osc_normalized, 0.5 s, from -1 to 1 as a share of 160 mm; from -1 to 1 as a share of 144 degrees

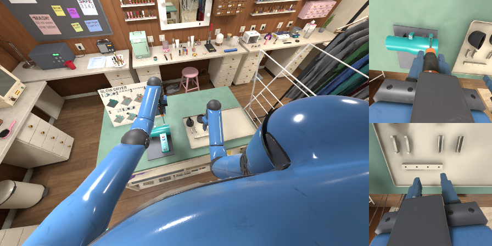R 440 -370 122, 0 0 -100, 0 -100 0, 42. L 628 -109 222, 0 0 -100, -26 -97 0, 30. Base. Camera 94 -30 860, 50 -23 -83, -42 -91 0

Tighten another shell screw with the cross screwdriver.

[0.000, 0.000, 0.000, 0.000, 0.000, 0.000, 0.10, -0.014, -0.014, 0.003, -0.002, 0.000, -0.407, 0.99, 0.000, 0.000, 0.000]
